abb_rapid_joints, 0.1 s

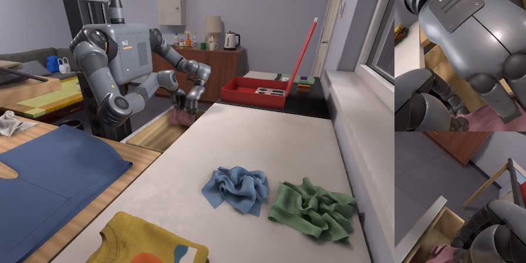R joints 41 34 -81 134 36 -61 14, 268 117 757, 0 1 -100, 0 100 1, 0, tips 15 46 120, 25 59 124, 6 61 125, -13 55 121. L joints 6 56 -30 137 74 -70 -36, 362 109 756, -1 -1 -100, 1 100 -1, 0, tips 17 -45 121, 25 -58 124, 6 -56 124, -13 -52 121. Torso joints 554. Base. Camera 801 -860 1199, -34 81 -47, 92 39 0
T_ROB_R: MoveAbsJ [41.3,34.4,-80.9,133.5,36.3,-60.6,13.8], vmax, fine, tool0;
T_ROB_R: g_MoveTo 0.0;
T_ROB_R: Set_thumb [14.8,46.3,120.3];
T_ROB_R: Set_index [24.6,58.8,124.4];
T_ROB_R: Set_middle [5.6,60.6,125.1];
T_ROB_R: Set_ring [-13.3,54.9,121.5];
T_ROB_L: MoveAbsJ [6.2,56.4,-29.9,136.9,73.7,-69.6,-36.4], vmax, fine, tool0;
T_ROB_L: g_MoveTo 0.0;
T_ROB_L: Set_thumb [16.9,-44.8,120.7];
T_ROB_L: Set_index [24.5,-58.4,124.4];
T_ROB_L: Set_middle [5.6,-55.8,123.7];
T_ROB_L: Set_ring [-13.0,-52.0,121.0];
Set_torso [554.2];
Set_base [0.0,0.0,0.0];

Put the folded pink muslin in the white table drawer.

T_ROB_R: MoveAbsJ [40.7,35.2,-81.3,133.5,36.0,-59.9,13.3], vmax, fine, tool0;
T_ROB_R: Set_thumb [21.0,71.4,106.2];
T_ROB_R: Set_index [22.6,39.5,116.0];
T_ROB_R: Set_middle [5.6,48.3,119.5];
T_ROB_R: Set_ring [-13.2,53.6,120.7];
T_ROB_L: MoveAbsJ [6.6,55.7,-30.9,136.2,72.7,-69.2,-36.3], vmax, fine, tool0;
T_ROB_L: Set_thumb [22.0,-71.5,105.9];
T_ROB_L: Set_index [22.5,-37.6,115.2];
T_ROB_L: Set_middle [5.6,-47.6,119.4];
T_ROB_L: Set_ring [-13.1,-52.4,121.0];
